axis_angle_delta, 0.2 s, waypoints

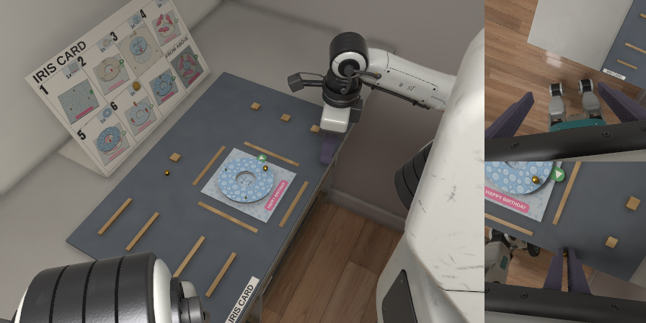R 130 -507 27, 1 0 -100, -26 -97 0, 9. L 357 18 270, 0 0 -100, 0 -100 0, 128. Base. Camera 292 77 718, 2 -63 -77, -100 -1 -2

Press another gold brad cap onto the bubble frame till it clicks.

right position: 1.1 0.7 2.7; gripper: 0.0
left position: 0.0 0.0 0.0
base: 0.0 0.0 0.0
